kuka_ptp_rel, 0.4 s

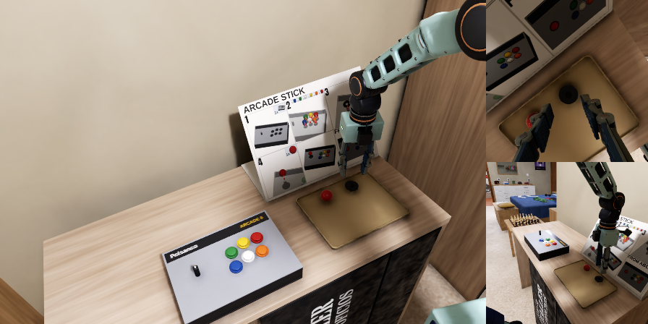R joints -10 43 -1 94 1 42 18, 565 86 94, 2 0 -100, -16 -99 0, 48. Torso joints 343. Base. Camera -114 461 817, 74 -6 -67, -17 -98 -10

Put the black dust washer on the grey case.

PTP_REL {A1 0.29, A2 1.66, A3 -0.15, A4 -0.17, A5 -0.04, A6 -1.54, A7 -0.13}
GRIP(51.0)
